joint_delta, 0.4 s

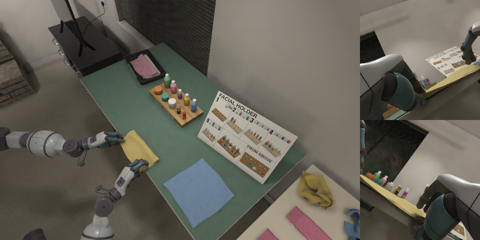R joints 54 23 -34 115 -34 -38 57, 823 -47 4, 84 14 -53, 52 9 85, 42, tips 21 27 153, 30 89 155, 6 89 154. L joints 67 54 -50 116 -39 -30 93, 812 158 16, 80 -28 -53, -49 19 -85, 0, tips 21 -50 154, 28 -67 156, 6 -60 154. Torso joints 279. Base. Camera 690 -558 1054, 37 48 -80, 79 -61 -1

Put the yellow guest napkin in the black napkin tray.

R500499499505502495497490t500505500i500493500m500495500 L500500500500500500500501t503473489i501519492m500506497 B500500500
